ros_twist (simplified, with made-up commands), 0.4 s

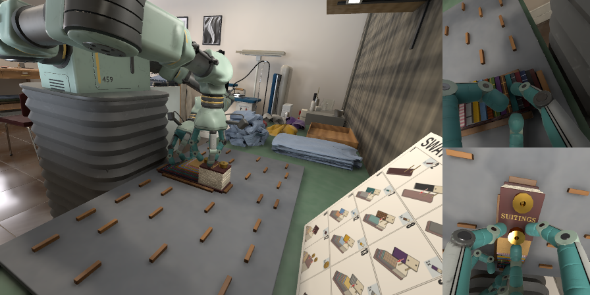R 433 13 95, 0 0 -100, -36 -93 0, 31, tips 0 -24 147, 20 12 147, -20 12 147. L 303 17 50, 1 -75 -66, -99 -9 9, 10, tips 0 -1 146, 16 -10 109, -16 -9 108. Base. Camera 693 -481 330, -39 86 -34, 90 44 8

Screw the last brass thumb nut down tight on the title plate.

right_twist: {linear: {x: 0.000, y: 0.000, z: -0.001}, angular: {x: 0.01, y: 0.01, z: 0.10}}
right_gripper: {position: 0.031}
right_thumb: {thumb_x: 0.000, thumb_y: 0.000, thumb_z: 0.000}
right_index: {index_x: 0.000, index_y: 0.000, index_z: 0.000}
right_middle: {middle_x: 0.000, middle_y: 0.000, middle_z: 0.000}
left_twist: {linear: {x: 0.000, y: 0.000, z: 0.000}, angular: {x: 0.00, y: 0.00, z: 0.00}}
left_gripper: {position: 0.015}
left_thumb: {thumb_x: 0.000, thumb_y: 0.000, thumb_z: 0.000}
left_index: {index_x: 0.000, index_y: 0.000, index_z: 0.000}
left_middle: {middle_x: 0.000, middle_y: 0.000, middle_z: 0.000}
cmd_vel: {linear: {x: 0.000, y: 0.000}, angular: {z: 0.000}}
